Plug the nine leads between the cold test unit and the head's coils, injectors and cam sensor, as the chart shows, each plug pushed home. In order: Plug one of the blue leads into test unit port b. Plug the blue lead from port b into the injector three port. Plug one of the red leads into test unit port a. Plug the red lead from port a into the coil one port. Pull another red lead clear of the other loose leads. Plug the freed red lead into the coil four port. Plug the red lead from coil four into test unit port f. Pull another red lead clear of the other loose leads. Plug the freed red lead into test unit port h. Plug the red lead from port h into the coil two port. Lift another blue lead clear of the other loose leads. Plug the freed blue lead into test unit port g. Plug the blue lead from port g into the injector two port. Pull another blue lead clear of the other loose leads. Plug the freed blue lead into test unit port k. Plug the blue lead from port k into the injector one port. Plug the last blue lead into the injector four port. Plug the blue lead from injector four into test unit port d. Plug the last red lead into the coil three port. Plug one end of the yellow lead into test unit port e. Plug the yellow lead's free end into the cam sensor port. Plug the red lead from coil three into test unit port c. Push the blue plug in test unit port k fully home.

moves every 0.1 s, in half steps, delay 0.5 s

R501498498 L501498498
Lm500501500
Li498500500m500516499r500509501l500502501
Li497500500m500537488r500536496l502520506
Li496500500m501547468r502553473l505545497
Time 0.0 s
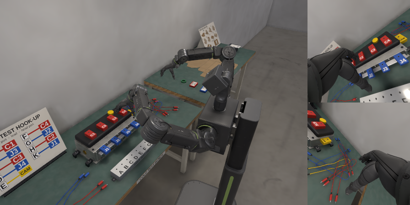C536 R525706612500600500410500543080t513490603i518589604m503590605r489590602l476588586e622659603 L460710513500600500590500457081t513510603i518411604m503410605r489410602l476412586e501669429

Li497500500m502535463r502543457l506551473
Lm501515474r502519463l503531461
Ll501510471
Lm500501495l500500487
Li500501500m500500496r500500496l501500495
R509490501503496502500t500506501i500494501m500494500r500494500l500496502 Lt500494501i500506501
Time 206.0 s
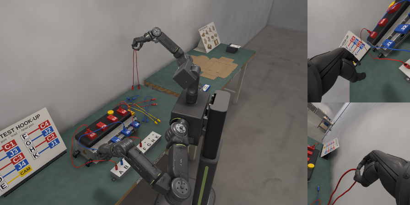C536 R464665634453586479422449465000t514532591i516543592m506538553r491536547l482535543e557686637 L437729443468595500575526439015t512479604i513441605m505464562r492466556l482467550e525721390

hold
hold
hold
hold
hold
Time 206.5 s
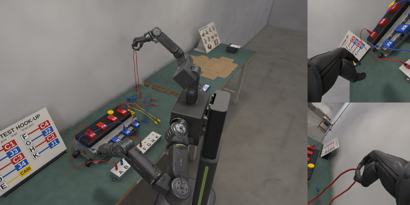C536 R464665634453586479422449465000t514532591i516543592m506538553r491536547l482535543e557686637 L437729443468595500575526439015t512479604i513441605m505464562r492466556l482467550e525721390

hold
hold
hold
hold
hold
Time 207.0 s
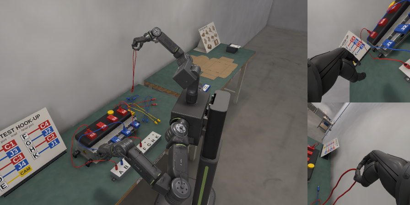C536 R464665634453586479422449465000t514532591i516543592m506538553r491536547l482535543e557686636 L437729443468595500575526439015t512479604i513441605m505464562r492466556l482467550e525721390

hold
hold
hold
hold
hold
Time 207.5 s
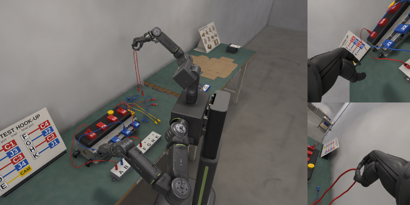C536 R464665634453586479422449465000t514532591i516543592m506538553r491536547l482535543e557686637 L437729443468595500575526439015t512479604i513441605m505464562r492466556l482467550e525721390

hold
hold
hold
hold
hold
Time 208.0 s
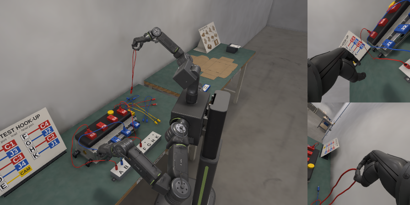C536 R464665634453586479422449465000t514532591i516543592m506538553r491536547l482535543e557686636 L437729443468595500575526439015t512479604i513441605m505464562r492466556l482467550e525721390

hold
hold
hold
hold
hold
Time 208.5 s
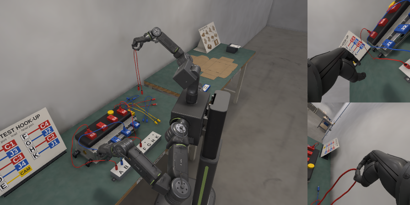C536 R464665634453586479422449465000t514532591i516543592m506538553r491536547l482535543e557686637 L437729443468595500575526439015t512479604i513441605m505464562r492466556l482467550e525721390

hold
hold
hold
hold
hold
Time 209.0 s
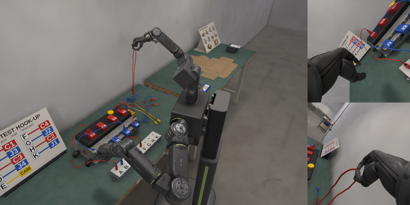C536 R464665634453586479422449465000t514532591i516543592m506538553r491536547l482535543e557686636 L437729443468595500575526439015t512479604i513441605m505464562r492466556l482467550e525721390

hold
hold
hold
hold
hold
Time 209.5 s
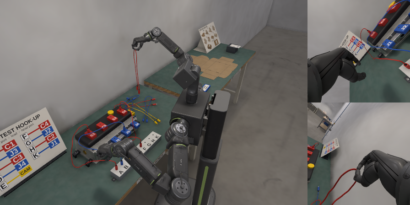C536 R464665634453586479422449465000t514532591i516543592m506538553r491536547l482535543e557686637 L437729443468595500575526439015t512479604i513441605m505464562r492466556l482467550e525721390

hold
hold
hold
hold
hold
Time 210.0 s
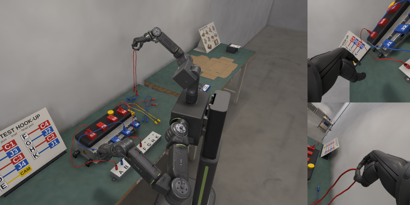C536 R464665634453586479422449465000t514532591i516543592m506538553r491536547l482535543e557686637 L437729443468595500575526439015t512479604i513441605m505464562r492466556l482467550e525721390

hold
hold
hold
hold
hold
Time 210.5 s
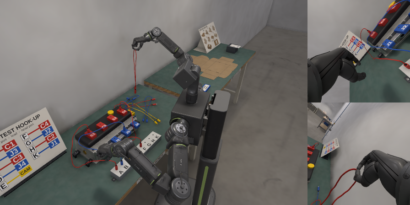C536 R464665634453586479422449465000t514532591i516543592m506538553r491536547l482535543e557686637 L437729443468595500575526439015t512479604i513441605m505464562r492466556l482467550e525721390

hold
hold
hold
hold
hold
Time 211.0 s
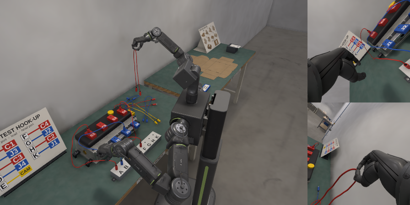C536 R464665634453586479422449465000t514532591i516543592m506538553r491536547l482535543e557686637 L437729443468595500575526439015t512479604i513441605m505464562r492466556l482467550e525721390

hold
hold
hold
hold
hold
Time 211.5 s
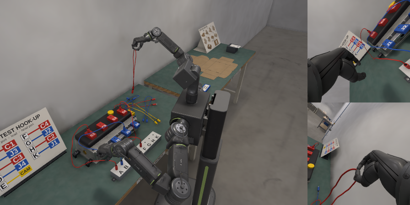C536 R464665634453586479422449465000t514532591i516543592m506538553r491536547l482535543e557686637 L437729443468595500575526439015t512479604i513441605m505464562r492466556l482467550e525721390

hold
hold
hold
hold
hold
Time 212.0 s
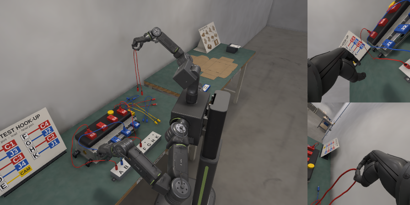C536 R464665634453586479422449465000t514532591i516543592m506538553r491536547l482535543e557686637 L437729443468595500575526439015t512479604i513441605m505464562r492466556l482467550e525721390

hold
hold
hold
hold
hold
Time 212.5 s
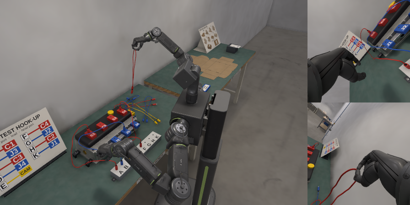C536 R464665634453586479422449465000t514532591i516543592m506538553r491536547l482535543e557686636 L437729443468595500575526439015t512479604i513441605m505464562r492466556l482467550e525721390

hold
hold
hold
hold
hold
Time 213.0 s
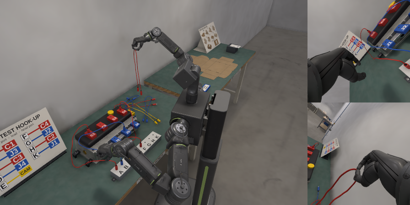C536 R464665634453586479422449465000t514532591i516543592m506538553r491536547l482535543e557686637 L437729443468595500575526439015t512479604i513441605m505464562r492466556l482467550e525721390

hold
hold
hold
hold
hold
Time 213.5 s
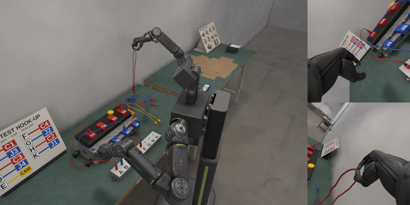C536 R464665634453586479422449465000t514532591i516543592m506538553r491536547l482535543e557686637 L437729443468595500575526439015t512479604i513441605m505464562r492466556l482467550e525721390

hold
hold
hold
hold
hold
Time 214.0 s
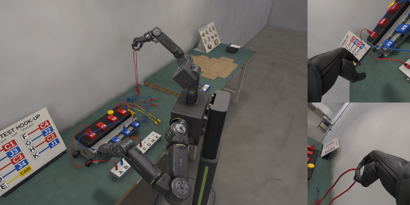C536 R464665634453586479422449465000t514532591i516543592m506538553r491536547l482535543e557686637 L437729443468595500575526439015t512479604i513441605m505464562r492466556l482467550e525721390

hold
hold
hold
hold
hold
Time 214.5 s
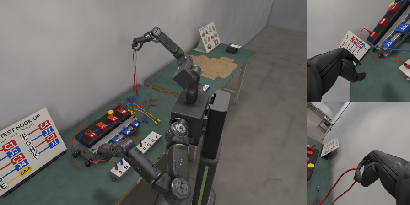C536 R464665634453586479422449465000t514532591i516543592m506538553r491536547l482535543e557686637 L437729443468595500575526439015t512479604i513441605m505464562r492466556l482467550e525721390

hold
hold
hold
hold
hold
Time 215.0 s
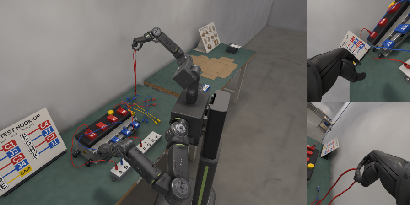C536 R464665634453586479422449465000t514532591i516543592m506538553r491536547l482535543e557686637 L437729443468595500575526439015t512479604i513441605m505464562r492466556l482467550e525721390

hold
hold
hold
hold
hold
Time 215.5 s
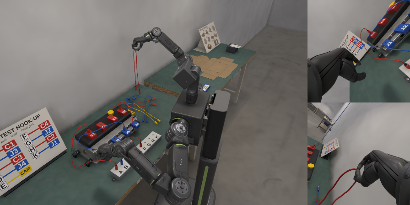C536 R464665634453586479422449465000t514532591i516543592m506538553r491536547l482535543e557686637 L437729443468595500575526439015t512479604i513441605m505464562r492466556l482467550e525721390

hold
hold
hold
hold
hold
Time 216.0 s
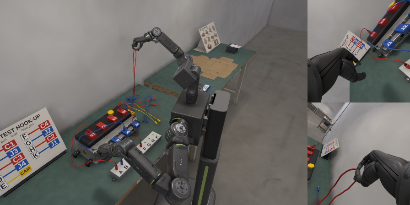C536 R464665634453586479422449465000t514532591i516543592m506538553r491536547l482535543e557686636 L437729443468595500575526439015t512479604i513441605m505464562r492466556l482467550e525721390

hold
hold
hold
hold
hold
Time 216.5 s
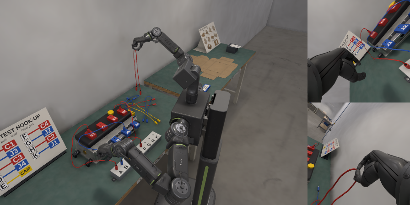C536 R464665634453586479422449465000t514532591i516543592m506538553r491536547l482535543e557686637 L437729443468595500575526439015t512479604i513441605m505464562r492466556l482467550e525721390

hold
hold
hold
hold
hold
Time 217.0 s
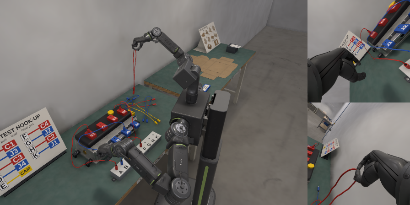C536 R464665634453586479422449465000t514532591i516543592m506538553r491536547l482535543e557686637 L437729443468595500575526439015t512479604i513441605m505464562r492466556l482467550e525721390

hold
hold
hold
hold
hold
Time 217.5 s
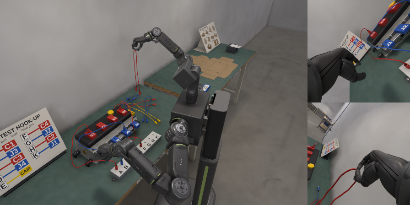C536 R464665634453586479422449465000t514532591i516543592m506538553r491536547l482535543e557686637 L437729443468595500575526439015t512479604i513441605m505464562r492466556l482467550e525721390

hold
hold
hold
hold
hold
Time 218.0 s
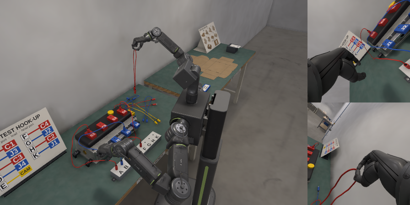C536 R464665634453586479422449465000t514532591i516543592m506538553r491536547l482535543e557686637 L437729443468595500575526439015t512479604i513441605m505464562r492466556l482467550e525721390

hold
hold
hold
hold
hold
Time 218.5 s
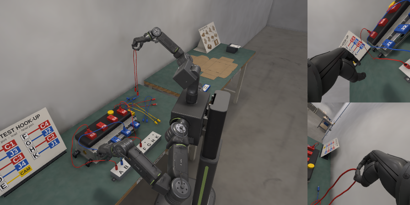C536 R464665634453586479422449465000t514532591i516543592m506538553r491536547l482535543e557686637 L437729443468595500575526439015t512479604i513441605m505464562r492466556l482467550e525721390

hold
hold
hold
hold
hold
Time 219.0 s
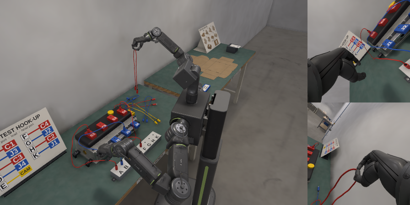C536 R464665634453586479422449465000t514532591i516543592m506538553r491536547l482535543e557686637 L437729443468595500575526439015t512479604i513441605m505464562r492466556l482467550e525721390

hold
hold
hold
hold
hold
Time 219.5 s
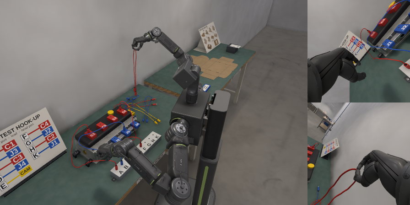C536 R464665634453586479422449465000t514532591i516543592m506538553r491536547l482535543e557686637 L437729443468595500575526439015t512479604i513441605m505464562r492466556l482467550e525721390

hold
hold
R521508489501502498500
R542518481501506498500
R568530470502510497500
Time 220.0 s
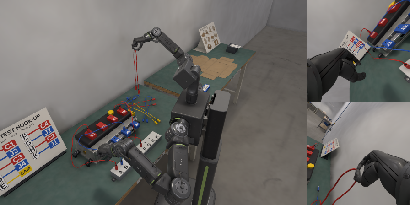C536 R464665634453586479422449465000t514532591i516543592m506538553r491536547l482535543e557686637 L437729443468595500575526439015t512479604i513441605m505464562r492466556l482467550e525721390

R585536461502512497500
R598542453501514494500
R605548448503516492500
R609550446501520491500
R609552446501522491500
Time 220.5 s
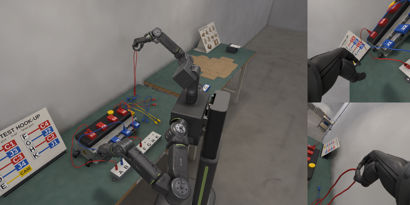C536 R467667633454586480421450465000t514532591i516543592m506538553r491536547l482535543e560687637 L437729443468595500575526439015t512479604i513441605m505464562r492466556l482467550e525721390

R609552446501522491500
R607556446501524491500
R600566449502526489500
R586582457501526487500e569562477 Le500502500
R562600468501528484500e555562476
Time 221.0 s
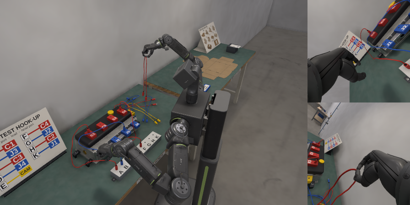C536 R485675624455588487416453474000t514532591i516543592m506538553r491536547l482535543e579697639 L437729443468595500575526439015t512479604i513441605m505464562r492466556l482467550e525721390

R537614483500528481500e550556477
R512620503498528480500
R492618524498528480500
R479610548499530483500
R469600568501530484500
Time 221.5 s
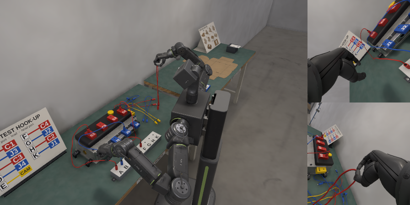C536 R506688614458591496410458489000t514532591i516543592m506538553r491536547l482535543e597709635 L437729443468595500575526439015t512479604i513441605m505464562r492466556l482467550e525721390

R464592581500530486500
R459586588498528487500
R458584590498528487500
R459584592497528489500
R459584592499528490500
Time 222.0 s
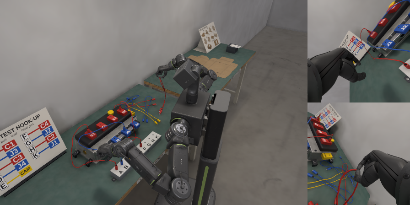C536 R508714617471596503405471510000t514532591i516544592m506538553r491536547l482535543e606717630 L437729443468595500575526439015t512479604i513441605m505464562r492466556l482467550e525721390

R459584592499528490500
R457584591497526489500
R457584591497524489500
R456584593497522489500
R458584594497520489500
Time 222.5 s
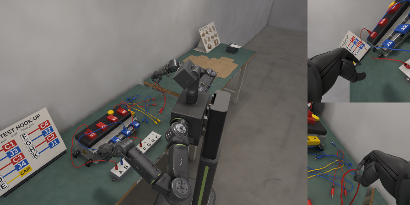C536 R501732634481598505407480530000t514532591i516543592m506538553r491536547l482535543e602714632 L437729443468595500575526439015t512479604i513441605m505464562r492466556l482467550e525721390

R458582594496518491500
R459582592496514491500
R459582592496510491500e414488517 Le501500498
R458582594496506491500
R458580594498502492500
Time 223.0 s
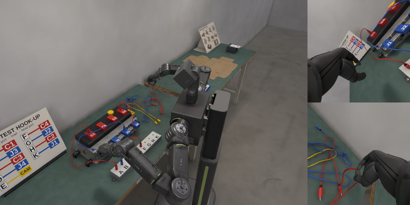C536 R493748651489599504411488544000t514532591i516543592m506538553r491536547l482535543e594711636 L437729443468595500575526439015t512479604i513441605m505464562r492466556l482467550e525721390

R458580594499502494500
R460578591
R462572584
R465562575
R472550560
